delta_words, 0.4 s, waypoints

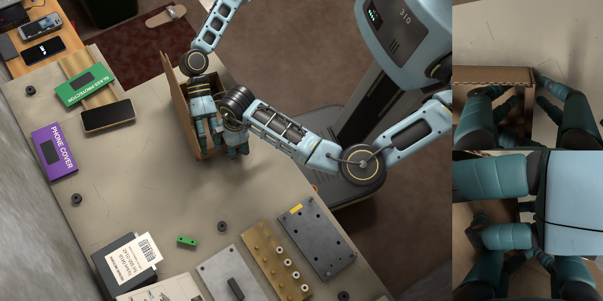R 14 1040 448, 22 47 -86, 11 -88 -46, 0, tips 19 4 125, 19 10 133, -19 11 132, -19 3 127. L 73 1087 475, 2 100 -3, 38 -4 -92, 29, tips 18 23 130, 19 -22 130, -19 -22 130, -19 22 130. Base. Camera 1114, 5 92 39, 100 -5 0

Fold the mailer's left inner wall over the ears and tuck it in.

R left 1 down 9 tipaway 0t500516488i500454461m500455464r500530473 L up 3 near 1 tipaway 0 open 6t501503501i500497501m500497501r500503502 B500500500
